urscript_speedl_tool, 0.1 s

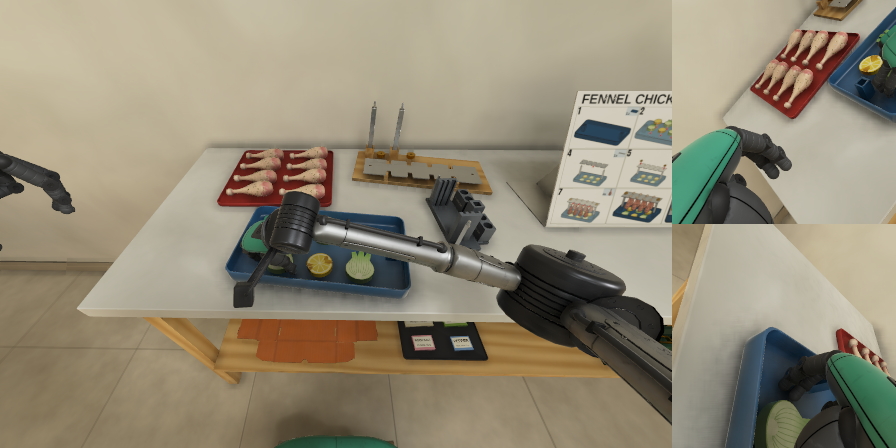R -125 405 295, 12 97 22, -88 0 48, 70, tips 15 5 125, 23 92 125, 7 88 126, -10 40 61, -22 40 55. L -408 222 226, 0 100 1, -35 1 -94, 64, tips 15 -7 124, 24 -86 126, 6 -86 126, -10 -40 66, -21 -39 59. Base. Head 0 34. Camera 427, 0 71 71, 100 0 0

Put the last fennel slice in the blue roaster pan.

speedl(in_tool([-0.030, -0.008, -0.093, 0.00, 0.00, 0.00]), a=5) # right
rq_move(67) # right
set_thumb([0.000, 0.000, 0.000]) # right
set_index([0.000, -0.012, 0.000]) # right
set_middle([0.000, 0.000, 0.000]) # right
set_ring([0.001, -0.002, 0.009]) # right
set_little([0.000, 0.000, 0.000]) # right
speedl(in_tool([0.000, 0.000, 0.000, 0.00, 0.00, 0.00]), a=5) # left
rq_move(85) # left
set_thumb([0.000, 0.000, 0.000]) # left
set_index([0.000, 0.000, 0.000]) # left
set_middle([0.000, 0.000, 0.000]) # left
set_ring([0.000, 0.000, 0.000]) # left
set_little([0.000, 0.000, 0.000]) # left
set_base([0.000, 0.000, 0.00])
set_head([0.00, 0.00])
